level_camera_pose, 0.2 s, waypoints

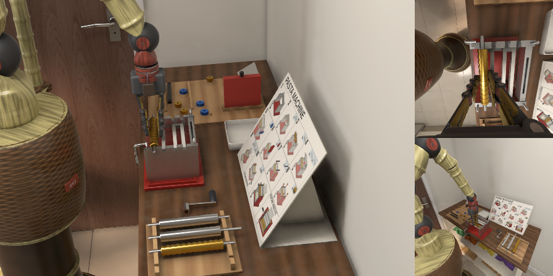R -197 893 1515, 0 100 0, 100 0 9, 24. Base. Camera 1026, -2 52 85, 100 5 0
R451723629500600500600500509024 B500500500

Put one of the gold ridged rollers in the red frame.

R451724629500600500600500509016 B500501500
